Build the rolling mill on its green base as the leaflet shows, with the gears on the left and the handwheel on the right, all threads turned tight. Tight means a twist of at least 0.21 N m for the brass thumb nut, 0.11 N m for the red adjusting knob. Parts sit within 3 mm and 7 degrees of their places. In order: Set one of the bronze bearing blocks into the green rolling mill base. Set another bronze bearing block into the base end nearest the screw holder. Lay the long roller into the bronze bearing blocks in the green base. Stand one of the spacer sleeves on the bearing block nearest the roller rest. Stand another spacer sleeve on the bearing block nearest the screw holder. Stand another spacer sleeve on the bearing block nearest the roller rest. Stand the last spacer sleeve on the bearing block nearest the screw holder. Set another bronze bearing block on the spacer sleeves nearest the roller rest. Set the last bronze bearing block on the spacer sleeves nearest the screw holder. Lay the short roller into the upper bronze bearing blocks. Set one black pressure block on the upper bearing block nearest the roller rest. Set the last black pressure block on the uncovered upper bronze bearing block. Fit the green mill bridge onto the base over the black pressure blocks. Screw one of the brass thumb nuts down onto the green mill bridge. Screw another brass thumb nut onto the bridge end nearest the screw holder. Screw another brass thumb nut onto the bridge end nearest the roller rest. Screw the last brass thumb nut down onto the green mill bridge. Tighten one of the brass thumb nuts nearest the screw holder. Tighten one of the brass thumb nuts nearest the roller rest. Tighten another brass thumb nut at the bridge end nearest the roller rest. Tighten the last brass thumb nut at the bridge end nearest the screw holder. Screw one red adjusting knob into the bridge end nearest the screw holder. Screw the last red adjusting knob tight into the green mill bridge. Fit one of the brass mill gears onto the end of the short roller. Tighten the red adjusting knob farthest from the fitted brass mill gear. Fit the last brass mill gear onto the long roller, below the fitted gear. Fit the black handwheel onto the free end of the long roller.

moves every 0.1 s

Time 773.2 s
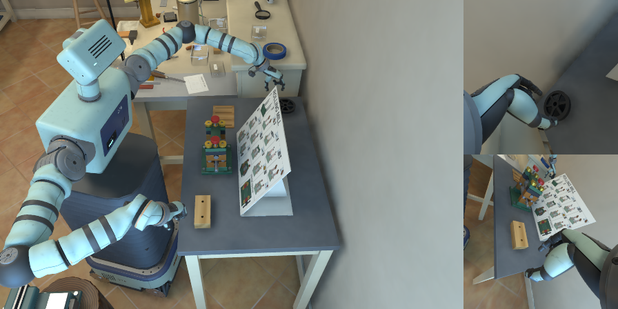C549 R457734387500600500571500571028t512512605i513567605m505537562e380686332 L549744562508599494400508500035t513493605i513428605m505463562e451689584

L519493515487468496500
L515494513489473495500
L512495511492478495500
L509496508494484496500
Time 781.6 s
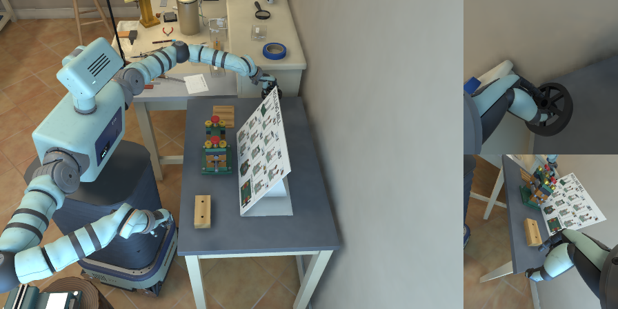C549 R446743387500600500571500571028t512512605i513567605m505537562e369693331 L545757569522596484411512455013t512479604i514444605m506462553e442711583

hold
L498498500i504523491
R498498500 L498496500
R498492500e501500500 L498490500e500499499
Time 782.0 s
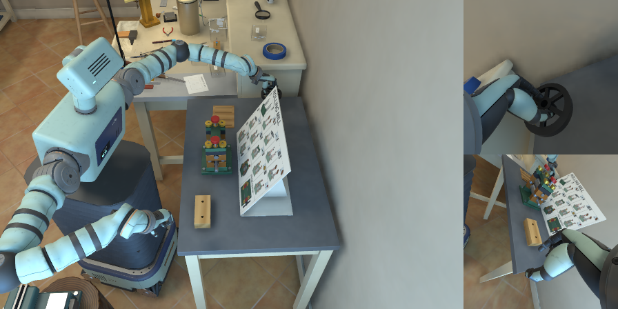C549 R446743387500600500571500571028t512512605i513567605m505537562e369693331 L545757569521596483411512455013t512479604i512445605m506462552e442711584

R497484500500500499500e500495500 L498482500500500499500e499496498
R497477499e499490500 L498475500t503475491e499492496
R497473499e500488500 L497470500e500489495
R498478500e502491500 L498477499e501490494
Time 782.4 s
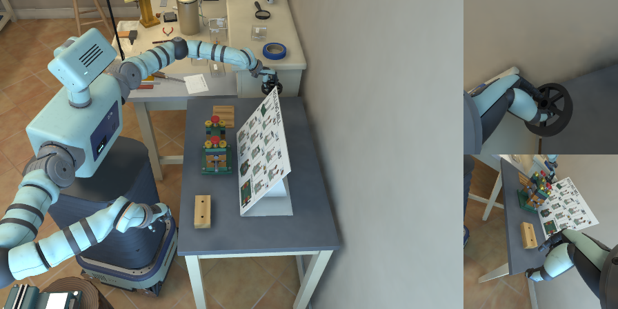C549 R445734387501600500571499571028t512512605i513567605m505537562e367687331 L545747569522596483411513455013t512479604i513444605m506462552e441706583

R499482499e502493500 L499483499e501491494
R500484499e502492501 L500483499e501491494
R500484499e502490501 L500483500e501491494
R499484500e502490501 L499483500e501491494
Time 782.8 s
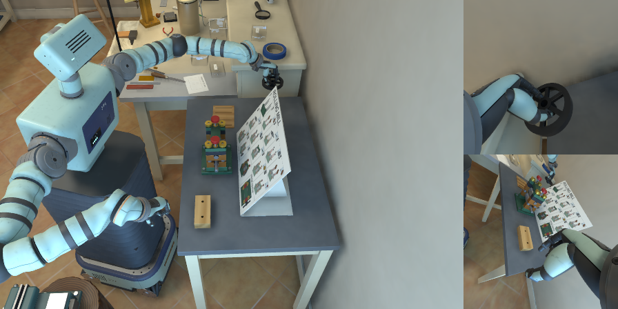C549 R445727387501600500571500571028t512512605i513567605m505537562e367683332 L545740569522596483411512455013t512479604i513444605m506462552e441702581

R498484500e502490501 L498484500e501492493
R499487499e502491501 L498487499e501493491
R500493499e503494501 L499493499e502497491
R499498500500500501500 Le502502494
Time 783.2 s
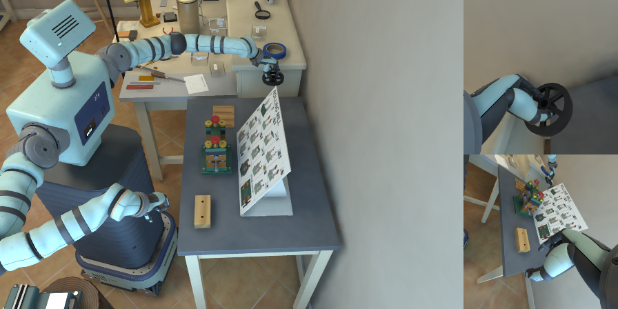C549 R445722387501600500571500571028t512512605i513567605m505537562e367678332 L545735569522596483411512455013t512479604i513444605m506462552e441698578

hold
L500498500
hold
L498496500500500500500
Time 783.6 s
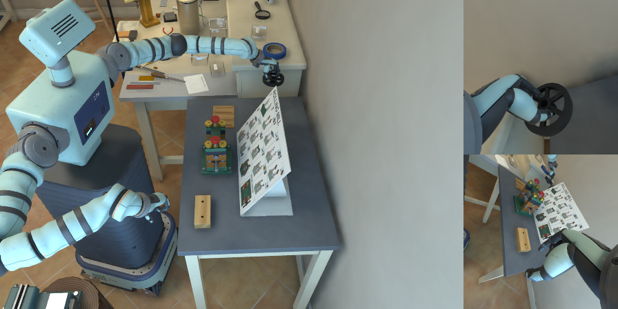C549 R446722387500600500571500571028t512512605i513567605m505537562e368678332 L545736569522596483411512455013t512479604i513444605m506462552e441699578

L492492494502503502500
L483485486504508504500
L475478476506512506500
L469473465508515507500
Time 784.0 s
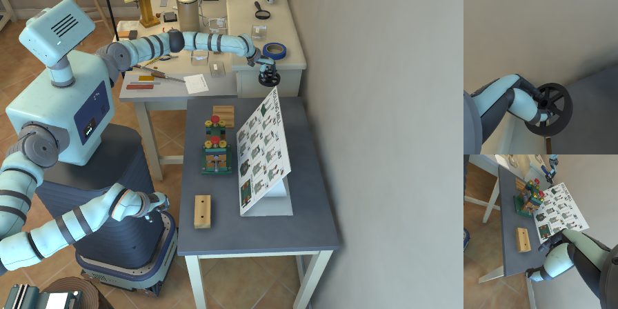C549 R446722387500600500571500571028t512512605i513567605m505537562e368678332 L539731563515598487407510466013t512479604i513444605m506462552e438696581

L465471456511516508500
R499499499 L465471451513515508500
L469473447514512507500
L473477444514510507500
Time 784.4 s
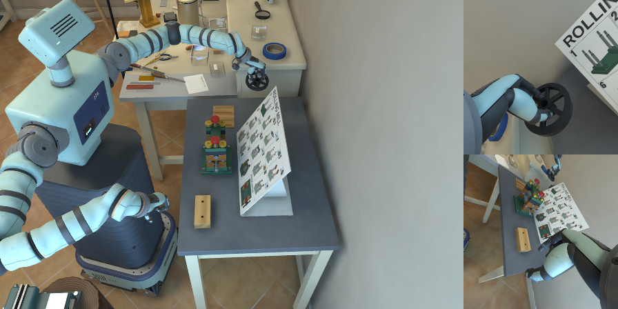C549 R446722387500600500571500571028t512512605i513567605m505537562e368678332 L524720543503600504401504488013t512479604i513444605m506462552e440688581

L477481440515507506500
L481484438515503504500
L484488436515500504500
L487493434516499504500t504475491
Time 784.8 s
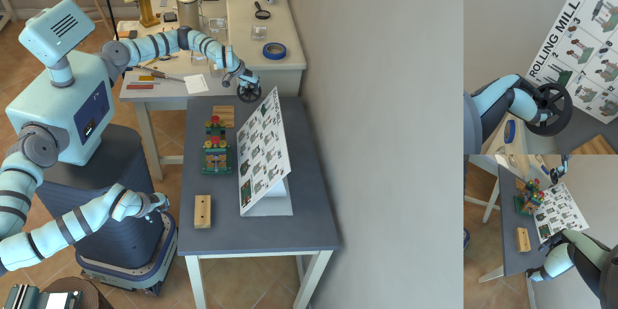C549 R446722387500600499571500571028t512512605i513567605m505537562e368678332 L516714517496596527400498493013t512479604i513444605m506462552e455686566

L489498434517498503500
L490502434517497504500e530479427
L490508435517498505500e521469423
L489514438518498505500e511470416
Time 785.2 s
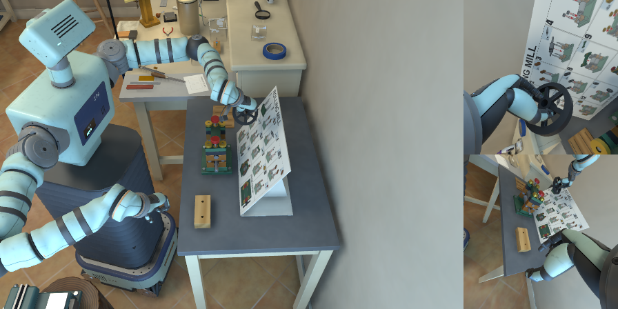C549 R446722387500600500571500571028t512512605i513567605m505537562e368678332 L512716488488585552401493489013t514479604i513444605m506462552e468676534

L486520442518500505500e500482415
L483527446517502507500e491502416
L479533452518505508500e482517423
L475541458518508508500
